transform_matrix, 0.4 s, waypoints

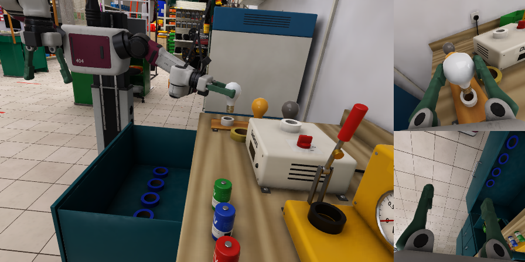R 520 75 446, 0 0 -100, 0 100 0, 100. L 341 623 413, 25 96 -16, 97 -25 1, 56. Camera 1170 533 594, -92 -3 -39, -6 100 7
right matrix: -1.000 0.000 0.000 0.520 0.000 1.000 -0.001 0.075 0.000 -0.001 -1.000 0.446; gripper: 0.100
left matrix: 0.034 0.968 0.250 0.341 0.152 -0.252 0.956 0.623 0.988 0.005 -0.156 0.413; gripper: 0.056

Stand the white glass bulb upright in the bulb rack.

right matrix: -1.000 0.000 0.001 0.521 0.000 1.000 0.000 0.076 -0.001 0.000 -1.000 0.446
left matrix: 0.036 0.970 0.240 0.338 0.156 -0.243 0.957 0.621 0.987 0.003 -0.160 0.410; gripper: 0.052
